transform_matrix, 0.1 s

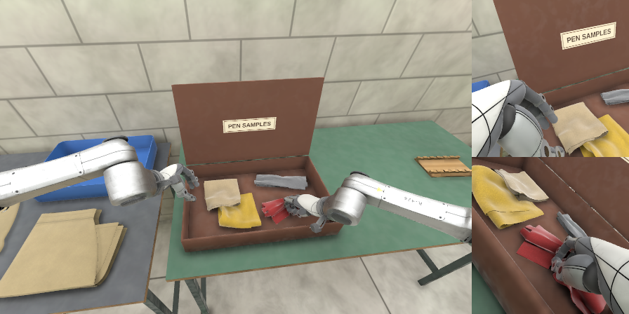R 485 -278 835, -5 0 -100, 94 34 -5, 0, tips 28 93 110, 25 102 116, 5 90 119, -15 84 115. L 540 74 994, 0 -44 -90, -100 0 0, 35, tips 14 -25 134, 25 -76 135, 7 -76 135, -11 -44 72. Base. Camera 134 -10 1510, 72 -9 -69, -12 -99 0
right matrix: -0.337 0.940 -0.054 0.485 0.941 0.337 0.000 -0.278 0.019 -0.050 -0.999 0.835; gripper: 0.000; thumb: 0.028 0.093 0.110; index: 0.025 0.102 0.116; middle: 0.005 0.090 0.119; ring: -0.015 0.084 0.115
left matrix: 0.001 -1.000 -0.001 0.540 -0.898 0.000 -0.439 0.074 0.439 0.001 -0.898 0.994; gripper: 0.035; thumb: 0.014 -0.025 0.134; index: 0.025 -0.076 0.135; middle: 0.007 -0.076 0.135; ring: -0.011 -0.044 0.072
base: 0.000 0.000 0.000

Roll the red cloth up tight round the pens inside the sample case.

right matrix: -0.336 0.938 -0.081 0.481 0.941 0.338 0.004 -0.278 0.031 -0.075 -0.997 0.834; thumb: 0.028 0.093 0.109; index: 0.025 0.091 0.113; middle: 0.005 0.091 0.121; ring: -0.015 0.085 0.115
left matrix: 0.001 -1.000 -0.001 0.540 -0.898 0.000 -0.439 0.074 0.439 0.002 -0.898 0.994; thumb: 0.015 -0.025 0.134; index: 0.026 -0.076 0.136; ring: -0.011 -0.044 0.071
